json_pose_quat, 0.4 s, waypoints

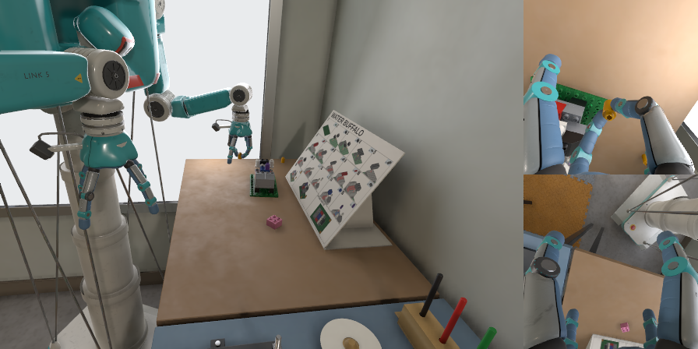R 272 -200 203, 0 1 -100, 0 100 1, 126, tips 0 -73 123, 72 0 123, 0 72 123, -72 0 123. L 300 368 92, 1 -1 -100, -99 13 -1, 8, tips 0 9 121, 76 0 122, 0 -13 122, -79 0 121. Base. Camera 624 -567 478, -22 88 -42, 96 27 6
{"right": {"position": [0.272, -0.200, 0.203], "rotation": [0.001, 0.000, 1.000, 0.005], "gripper": 0.126, "thumb": [0.000, -0.073, 0.123], "index": [0.072, 0.000, 0.123], "middle": [0.000, 0.072, 0.123], "ring": [-0.072, 0.000, 0.123]}, "left": {"position": [0.300, 0.368, 0.092], "rotation": [0.000, 0.661, -0.750, 0.006], "gripper": 0.008, "thumb": [0.000, 0.009, 0.121], "index": [0.076, 0.000, 0.122], "middle": [0.000, -0.013, 0.122], "ring": [-0.079, 0.000, 0.121]}, "base": [0.000, 0.000, 0.000]}

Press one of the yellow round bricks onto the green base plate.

{"left": {"position": [0.341, 0.391, 0.073], "rotation": [-0.001, 0.720, -0.694, 0.006], "gripper": 0.000, "thumb": [0.000, -0.017, 0.100], "middle": [0.000, 0.026, 0.084], "ring": [-0.078, 0.000, 0.121]}}
